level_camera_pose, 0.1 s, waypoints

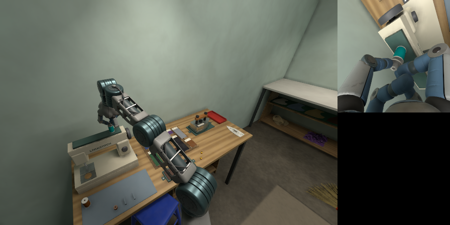R -347 470 643, -28 92 27, -70 0 -72, 12, tips 0 -16 157, 21 0 124, 0 16 158, 23 0 98. Base. Camera 811, 0 54 84, 100 0 0
R413617411472592527430500428012t500500500i500500500m500500500r500500500 B500500500

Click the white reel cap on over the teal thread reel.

R413618411472592527430500428009t500501499i499500502m500498498
